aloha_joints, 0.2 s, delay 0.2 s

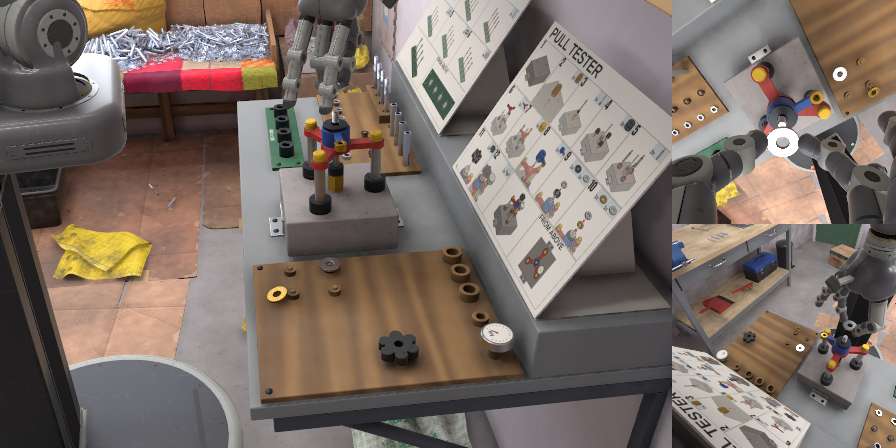R joints -39 15 -52 116 -4 65 93, 506 -54 270, -1 -2 -100, -65 -76 2, 30, tips 0 -29 176, 30 100 174, 0 24 178, -30 101 174. Torso joints 777. Camera 220 -1124 716, 22 81 -55, 97 -26 0
[-0.675, 0.268, -0.903, 2.028, -0.067, 1.128, 1.617, 0.19, 0.000, -0.029, 0.176, 0.030, 0.100, 0.174, 0.000, 0.024, 0.178, -0.030, 0.101, 0.174, 0.777]

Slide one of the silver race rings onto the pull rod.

[-0.648, 0.292, -0.884, 2.048, -0.012, 1.081, 1.596, 0.10, 0.000, -0.023, 0.174, 0.030, 0.100, 0.174, 0.000, 0.017, 0.176, -0.030, 0.101, 0.174, 0.777]
